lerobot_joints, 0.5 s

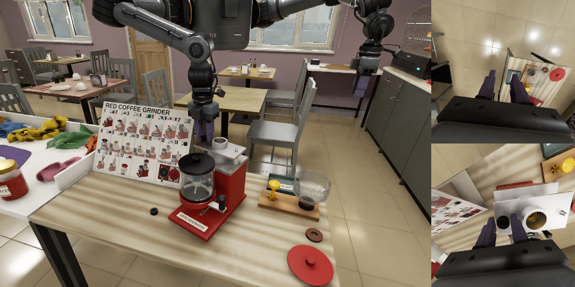R joints 93 52 -114 106 -67 -2 -157, 446 -285 994, 0 4 -100, 86 51 2, 33. L joints 108 22 -122 65 -74 25 -3, 619 241 1129, 0 0 -100, 71 -71 0, 34. Torso joints 540. Base. Camera 1095 -589 1344, -78 42 -47, 47 88 1
{"right_j1.pos": 93.4, "right_j2.pos": 52.1, "right_j3.pos": -113.9, "right_j4.pos": 106.4, "right_j5.pos": -67.1, "right_j6.pos": -2.2, "right_j7.pos": -157.3, "right_grip.pos": 36, "left_j1.pos": 107.7, "left_j2.pos": 22.4, "left_j3.pos": -121.7, "left_j4.pos": 65.1, "left_j5.pos": -74.3, "left_j6.pos": 25.0, "left_j7.pos": -3.5, "left_grip.pos": 36, "t1.pos": 539.7, "forward.pos": 0.0, "left.pos": 0.0, "turn_left.pos": 0.0}

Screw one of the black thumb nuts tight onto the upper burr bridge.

{"right_j1.pos": 93.4, "right_j2.pos": 50.8, "right_j3.pos": -114.4, "right_j4.pos": 106.3, "right_j5.pos": -68.3, "right_j6.pos": -3.9, "right_j7.pos": -156.2, "right_grip.pos": 36, "left_j1.pos": 107.7, "left_j2.pos": 22.4, "left_j3.pos": -121.7, "left_j4.pos": 65.1, "left_j5.pos": -74.3, "left_j6.pos": 25.1, "left_j7.pos": -3.5, "left_grip.pos": 36, "t1.pos": 539.7, "forward.pos": 0.0, "left.pos": 0.0, "turn_left.pos": 0.0}
